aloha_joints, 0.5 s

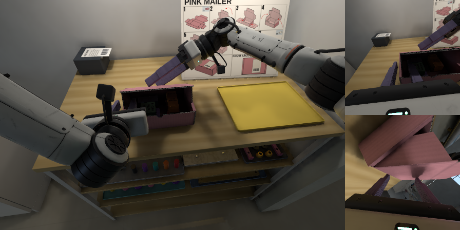R joints 82 23 -83 50 -41 74 -32, 590 -15 93, -11 84 -53, -70 32 64, 90. L joints 119 10 -133 131 -148 85 141, 506 77 89, 90 0 -43, 2 -100 4, 36. Torso joints 256. Head -8 48. Camera 148 -11 423, 66 -9 -74, -14 -99 0
[2.069, 0.178, -2.318, 2.292, -2.585, 1.479, 2.465, 0.28, 1.431, 0.406, -1.443, 0.865, -0.722, 1.283, -0.555, 0.71, 0.256, -0.139, 0.840]

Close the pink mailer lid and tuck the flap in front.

[2.255, 0.350, -2.147, 2.320, -2.105, 1.210, 2.151, 0.28, 1.430, 0.404, -1.444, 0.864, -0.723, 1.283, -0.557, 0.71, 0.256, -0.139, 0.839]
